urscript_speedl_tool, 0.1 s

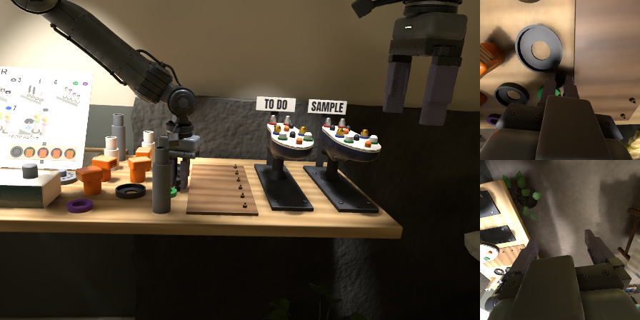R 245 60 521, 0 100 0, 8 0 -100, 94. L -137 326 901, 0 100 0, 98 0 -18, 20. Base. Camera 345, 2 27 96, 100 -6 0

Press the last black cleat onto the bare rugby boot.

speedl(in_tool([0.000, 0.000, 0.000, 0.00, 0.00, 0.00]), a=5) # right
rq_move(0) # right
speedl(in_tool([0.000, 0.000, 0.000, 0.00, 0.00, 0.00]), a=5) # left
rq_move(202) # left
set_base([0.000, 0.000, 0.00])
